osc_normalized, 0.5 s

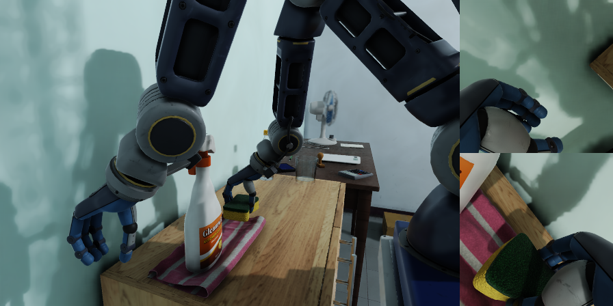R 618 -269 60, 0 0 -100, 100 7 0, 38, tips 13 13 105, 18 64 106, 4 63 106, -11 66 103. L 650 100 132, 0 0 -100, -98 -18 0, 25, tips 12 -20 105, 17 -58 105, 3 -58 105, -11 -58 102. Camera 348 343 352, 43 -88 -22, -90 -44 0

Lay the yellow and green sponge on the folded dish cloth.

[0.068, 0.201, -0.239, 0.000, 0.004, -0.076, 0.44, 0.000, 0.000, 0.000, 0.000, 0.000, 0.000, 0.000, 0.000, 0.000, 0.000, 0.000, 0.000, 0.001, 0.002, -0.001, 0.000, 0.000, 0.000, 0.38, 0.000, 0.000, 0.000, 0.000, 0.000, 0.000, 0.000, 0.000, 0.000, 0.000, 0.000, 0.000]
